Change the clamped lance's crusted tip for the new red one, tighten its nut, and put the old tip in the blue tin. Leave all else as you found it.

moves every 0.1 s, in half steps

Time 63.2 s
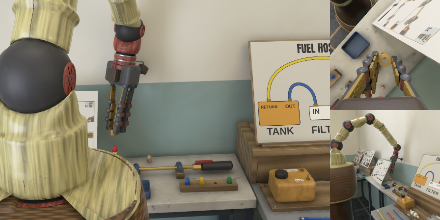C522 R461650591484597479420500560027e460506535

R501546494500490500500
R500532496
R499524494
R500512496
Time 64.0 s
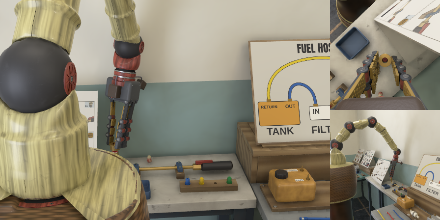C522 R461660591485597479418500557027e460513538

R500502498
R500506498500502500500
R500508498500518500500
R502508498500538500500
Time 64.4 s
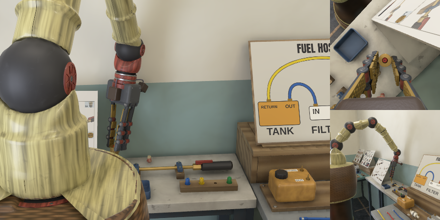C522 R461662591483596480423500564027e460514539

R504506496500552500500
R504504496502556500500
R502502498502538500500
hold
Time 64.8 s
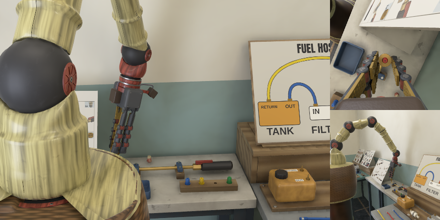C522 R462663590478597487448500585027e463513537

hold
R502500498500526500500
R502498496500558500500
R502498496500584500500
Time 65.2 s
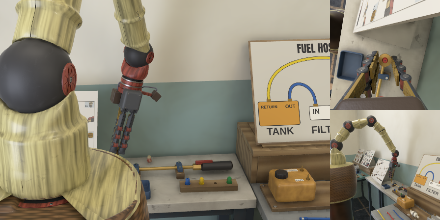C522 R462663590474596494475500597027e465511536

R501498494500600500500
R501498494498608500500
R499498494498610498500
R499498494498610498500
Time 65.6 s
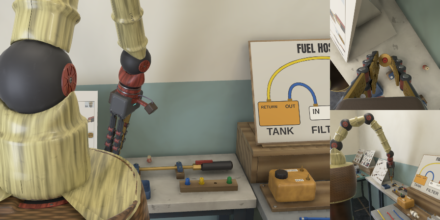C522 R461663589478596515554499584027e465506530

R497498494498608500500
R497498494498594500500
R499498494498572500511
R499498494498536502500
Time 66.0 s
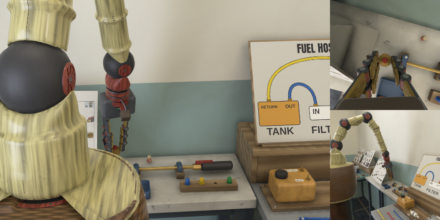C522 R461663588491597524593499536027e459502527

R502498496498500502500
R504498496500466502500
R504498498500440502500
R504498500500416500500
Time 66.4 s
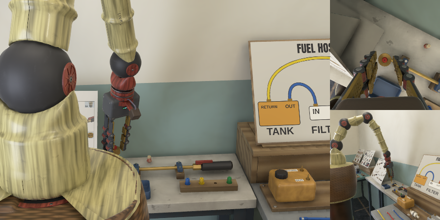C522 R461663588483597520577500564038e461503527

R502500502500400500500
R502500502500394500500
R500500504500394500500
R498500502500394500500
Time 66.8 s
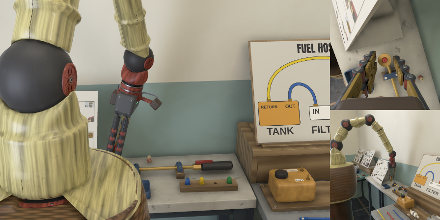C522 R462664589474597502507500600038e465509531

R496500500500394500500
R496498502502394500500
R496498502500396500462
R496498500500410500500
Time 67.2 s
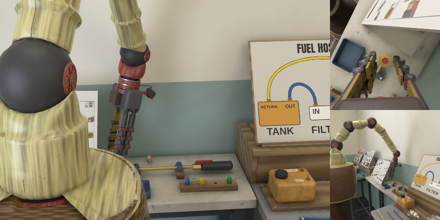C522 R461665590481597483434500575038e463515537

R496498500500430500500
R498498498500464500500
R498496498502500500500
R500496496502536500500
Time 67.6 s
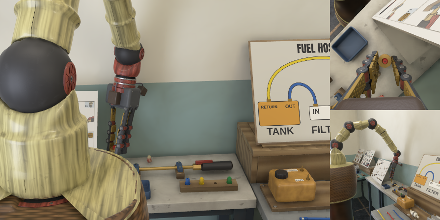C522 R461665591485597479420500559028e460517538

R502496496500562500500
R501496494500584500500
R501496494500600500500
R501496494498606500500
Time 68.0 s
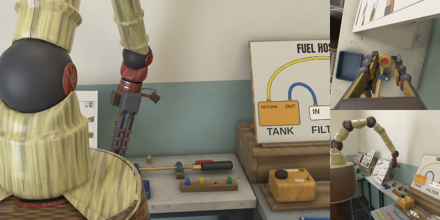C522 R461665590475597495477499597027e464513534

R501496494498608502500
R499496492498608500500
R499496492498608500500
R497496492498606500500
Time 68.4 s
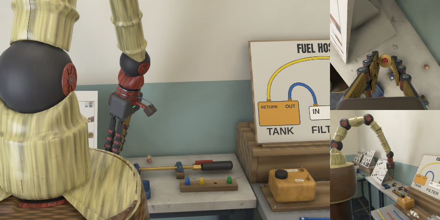C522 R461665589478596515555499583027e464508528

R497496492498604500500
R497496494498592500500
R497496494498572502500
R499496494498540502500
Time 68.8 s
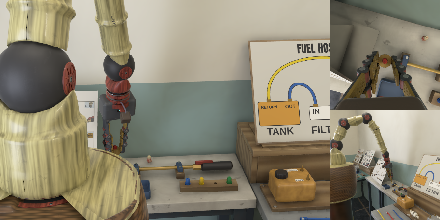C522 R461665589491597525593499536027e459504526

R501496494498514502500
hold
hold
R502496496500496502511
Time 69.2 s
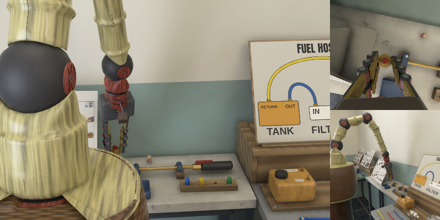C522 R461665589492597524594499534027e458503526

R502496496500486502500
R502496496500464502500
R504496498500440502500
R504496498500416500500
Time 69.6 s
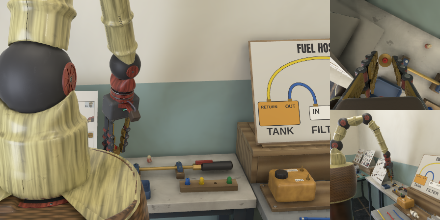C522 R461665588484597520577500563034e461505525

R502496502500400500500
R502498504500394500500
R502498504500392500500
R500498504500394500500
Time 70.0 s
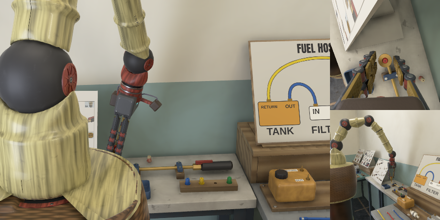C522 R462665590474597502507500600038e465511529

R498496502500394500500
R496496500500394500500
R494496503500396500462
R496498500500410500500
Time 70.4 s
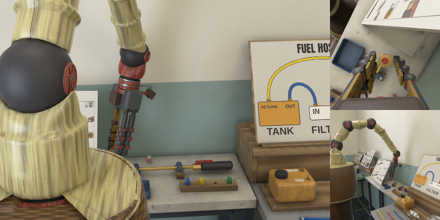C522 R461665590480596482434500575038e462517535

R496498500502430500500
R498498498502466500500
R500496496500500500500
R502496496500534500500
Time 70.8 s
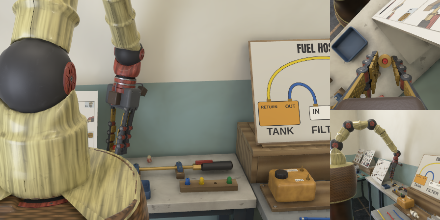C522 R461665590485597479420500560028e460518537

R502496496500562500500
R502496496500584500500
R501496494500600500500
R501496494500606500500
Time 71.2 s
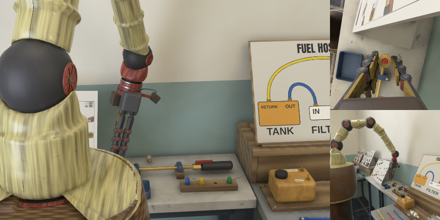C522 R461665590475597494477500597027e464515533

R501496492500608500500
R499496492500608500500
R499496492500606500500
R499496492500606500500
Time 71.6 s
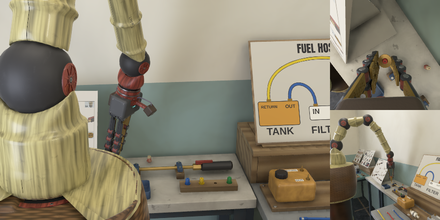C522 R461665589479597515555500584027e464509527

R497496492498604500500
R497496492498592500500
R499496494500572500511
R499496494500536502500
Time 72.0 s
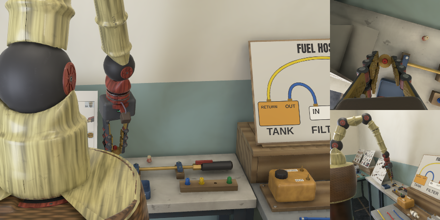C522 R461665589491597524593499537027e459505525

R501496494500500502500
R504496496500466500500
R504496500500440500500
R502498502500416500500
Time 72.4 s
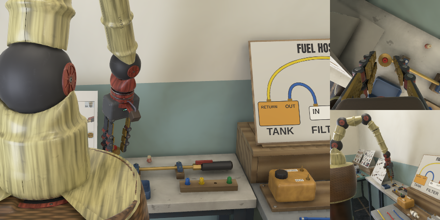C522 R461665588483597520577500564038e461506524

R502498502500400500500
R502498502500394500500
R502496504500394500500
R500496502500394500500
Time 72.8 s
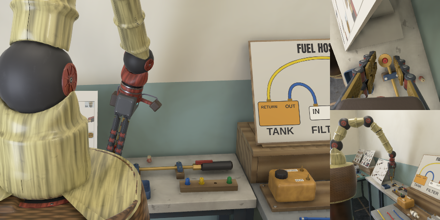C522 R462665589474597504517500599038e464512527

R498496502500394500500
R496498502500394500500
R494498503502398500462
R496496500502410500500
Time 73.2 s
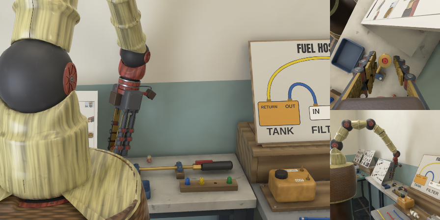C522 R461665590480597483434500575038e462518533

R496496498500430500500
R498496498500466500500
R500496498500500500500
R502496498500534500500
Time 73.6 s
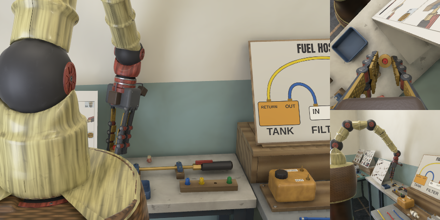C522 R461665590484596479422500563028e460520535

R502498496500560500500
R502498496500584500500
R501498494500600500500
R501498494500606500500
